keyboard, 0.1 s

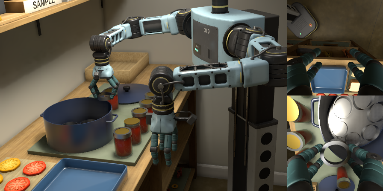R -199 593 1534, -1 100 0, -98 -1 18, 53, tips 19 -34 130, 19 36 131, -19 36 131, -19 -34 131. L 27 568 975, 0 100 0, -27 0 -96, 64, tips 19 40 131, 19 -40 131, -19 -40 131, -19 40 131. Base. Camera 777, -2 37 93, 100 6 0

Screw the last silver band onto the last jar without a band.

R> d14 f1 s17 q11 x15 L> x1
